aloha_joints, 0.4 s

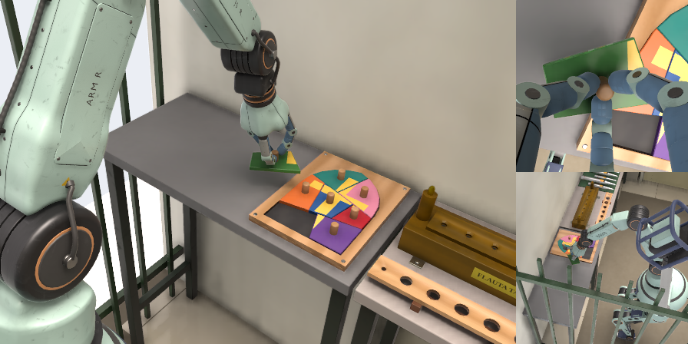R joints -2 13 116 -12 22 106, 479 2 90, 32 -6 -94, -7 -100 4, 10, tips 0 -11 146, 13 7 146, -12 7 146. Torso joints 193. Base. Camera -252 -459 678, 67 45 -60, 59 -80 6
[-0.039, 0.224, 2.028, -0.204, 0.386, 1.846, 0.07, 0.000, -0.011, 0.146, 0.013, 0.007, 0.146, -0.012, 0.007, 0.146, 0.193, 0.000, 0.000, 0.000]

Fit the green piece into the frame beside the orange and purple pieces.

[0.072, 0.189, 2.140, -0.406, 0.390, 2.363, 0.00, 0.000, 0.001, 0.140, -0.002, -0.002, 0.137, 0.003, -0.002, 0.137, 0.193, 0.000, 0.000, 0.000]
